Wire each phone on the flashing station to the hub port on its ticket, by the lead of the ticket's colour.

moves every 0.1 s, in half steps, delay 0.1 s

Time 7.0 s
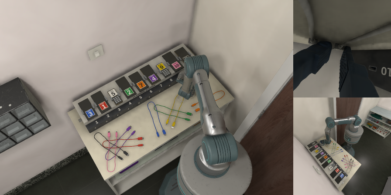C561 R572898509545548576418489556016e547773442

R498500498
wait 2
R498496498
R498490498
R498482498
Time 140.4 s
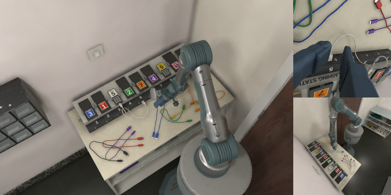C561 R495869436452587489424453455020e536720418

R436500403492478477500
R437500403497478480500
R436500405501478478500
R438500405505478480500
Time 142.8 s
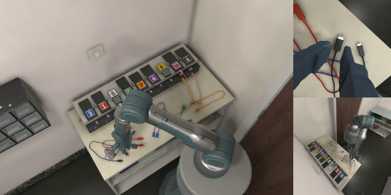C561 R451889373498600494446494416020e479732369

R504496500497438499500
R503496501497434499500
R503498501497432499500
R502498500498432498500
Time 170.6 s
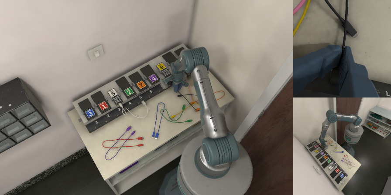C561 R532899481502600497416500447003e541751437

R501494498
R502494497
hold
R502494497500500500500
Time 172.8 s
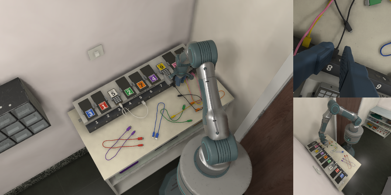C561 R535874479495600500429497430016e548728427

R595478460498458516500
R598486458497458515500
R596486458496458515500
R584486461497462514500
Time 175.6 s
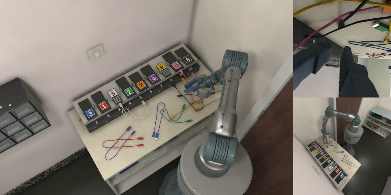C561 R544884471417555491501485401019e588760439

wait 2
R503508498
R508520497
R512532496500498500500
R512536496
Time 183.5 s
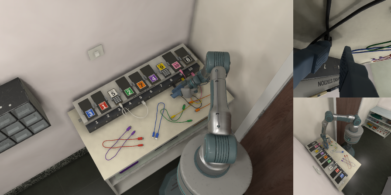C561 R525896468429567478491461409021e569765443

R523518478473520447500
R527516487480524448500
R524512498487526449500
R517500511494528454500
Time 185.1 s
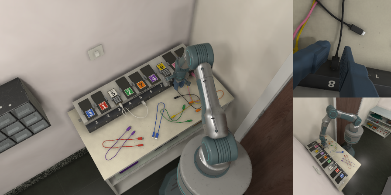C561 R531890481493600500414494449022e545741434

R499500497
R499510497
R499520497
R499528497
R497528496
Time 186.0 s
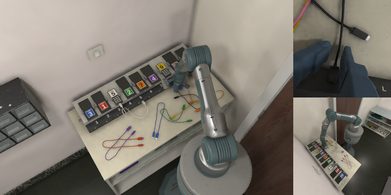C561 R531899480494600500414495449014e544748436

hold
hold
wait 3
R501496498497496498500
R501494498492492498500
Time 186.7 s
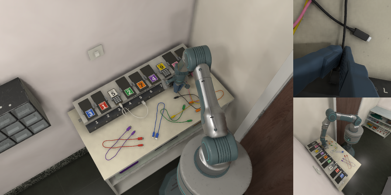C561 R531899480494600500414495449002e544749437

R500494500
R496496502496498502500
R494496506496500507500
R492498509496500507500
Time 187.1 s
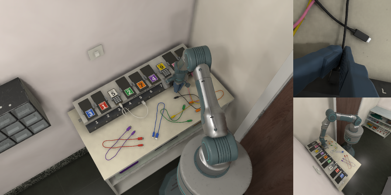C561 R532898480495600496416493446003e545750437

R494498515504500493500
R492496518513500482500
R488494516510500492500
R484492514499500509500
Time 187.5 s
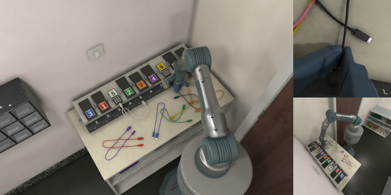C561 R532899481498600496416496446003e543751437

R488494516
R491496518503498502500
R495496509
R497494501
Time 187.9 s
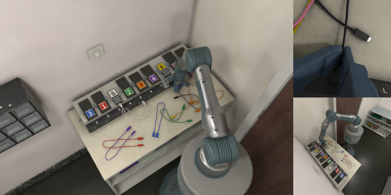C561 R532899481495600494416493446003e544751437

R499494497
R501494494
hold
hold
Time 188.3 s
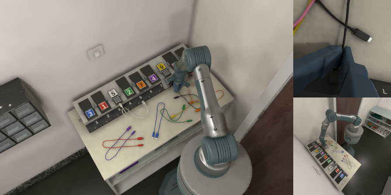C561 R532899481496600496416494445003e544750437

hold
R500496496500500500515
hold
hold
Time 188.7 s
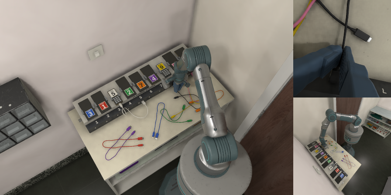C561 R532898481496600497416494445003e544749437

R500498496
hold
hold
hold
R498498496
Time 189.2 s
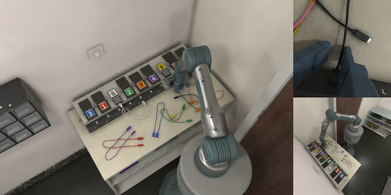C561 R532898480496600496416494445021e544749437

R499490497504498498500
R501476498509492494500
R503454502517482492500
R505436503528472490500
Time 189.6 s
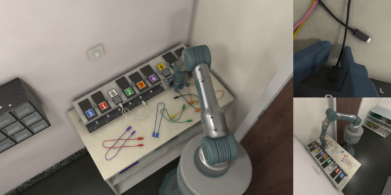C561 R532896480498600500418499442021e543747436

R506434502534464495495
R504444498537458503500
R509466497538458511500
R508486494533460517500
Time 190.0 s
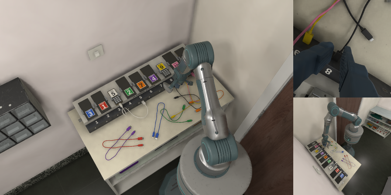C561 R533884481496597524436516424016e543734430

R507502493525466522500
R503506492518474529500
R501504491512478536500
R501502489508478542500
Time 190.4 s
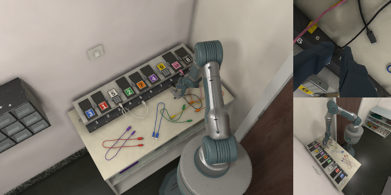C561 R534884480473589537451520415016e553733431

R502500487505476544500
R503502487500476548500
R501500487497472548500
R501502487495468547500
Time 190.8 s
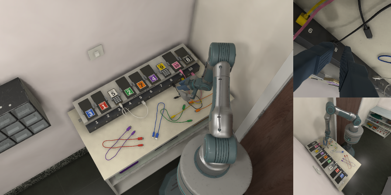C561 R534885478440574531461507408016e569741436

R502500485494460541500
R505502480491452536500
R506504479489444526500
R507510478489440517500
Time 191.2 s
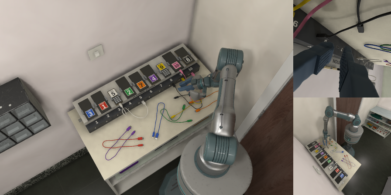C561 R535885475416555505490494401016e582757439

R507516481490444507500
R504522485491458500500
R501516490495474498500
R501506493
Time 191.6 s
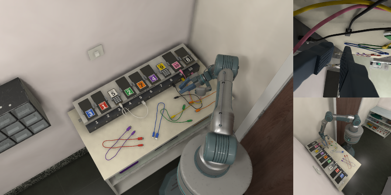C561 R536889472418550472525487404016e582773442

R501500497
hold
hold
hold
R491500491
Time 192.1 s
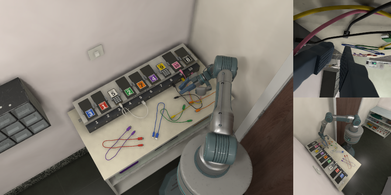C561 R536890472419550469528487405016e581775443

R481504485501498502500
R470512477499496503500
R465518473500496504500
R471524477
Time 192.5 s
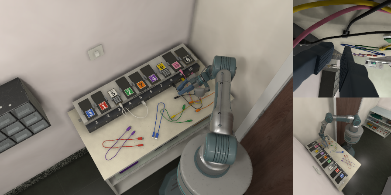C561 R533891470419549468529487405016e579776443

R484526484
R493524492
R499518498
R500512500500500500500
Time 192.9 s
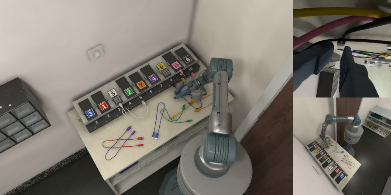C561 R529897467418548468530487405016e577781443

R499506498
R499504498
R499504498500500500484
hold
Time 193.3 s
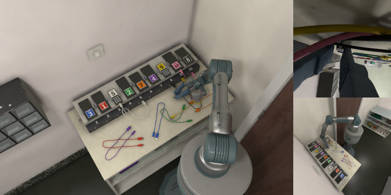C561 R529898467418547467530487406016e577783443

hold
hold
hold
hold
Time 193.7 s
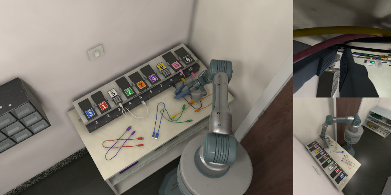C561 R529898467418547467530487406010e577783443

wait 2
R499502498
R499498498
R499492498
R499480498
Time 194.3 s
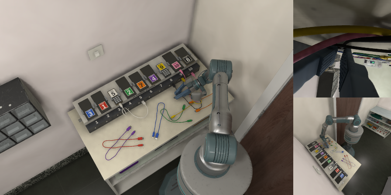C561 R529898467418547467530487406010e577783443

R499470498
R501466497
R500474496
hold
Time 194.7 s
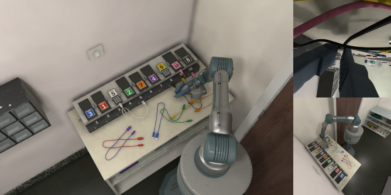C561 R529893467418547468530487405010e577778443

hold
hold
R499482498499508498500
R498464501500520496500
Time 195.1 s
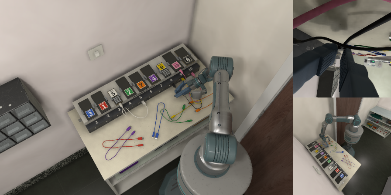C561 R529892467418547468530487405010e577777443

R499438503497534492500
R499420503494546492500
R501410504491554492500
R505416506490560492500
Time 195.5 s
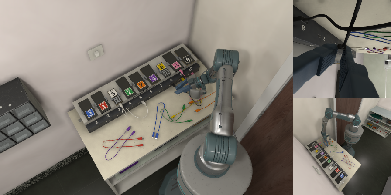C561 R529879468415551489502483401010e579760441

R516446512488562492500
R529478518489562495500
R546498541493556501500
R561502566499550502500
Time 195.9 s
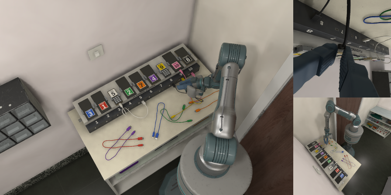C561 R533870472420556522460477412010e580742434

R570496584505542504500
R569488591508536503500
R570484592510532503500
R568484592510530502500
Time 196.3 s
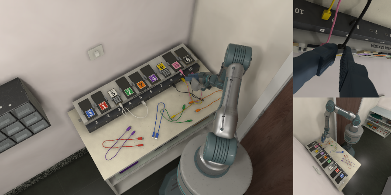C561 R545870487427553543439477424010e586743434

R562488588512530503500
R553492583510528503500
R531506569508522500500
R507516552506516500500
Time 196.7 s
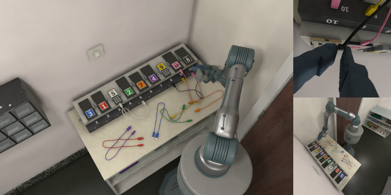C561 R559869508438548562424480439010e590747434

R489514537
R485506524502504499500
R488498512502502499500
hold
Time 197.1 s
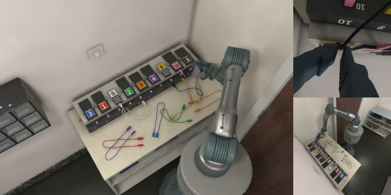C561 R558872516442547566420482443010e588752437

hold
hold
R496506497
R495512498501500502500
R496512500
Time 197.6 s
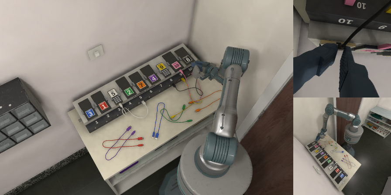C561 R558872516442547567420482443010e587753437

R497506499501500502500
R498500501
R497498502
R495498503499500503500
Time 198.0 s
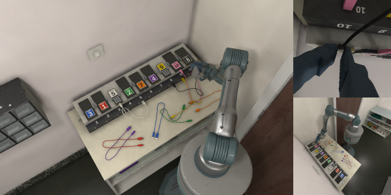C561 R557874516441546567420481443010e587756438

R495498503
R500496504
R505496504
R499496503
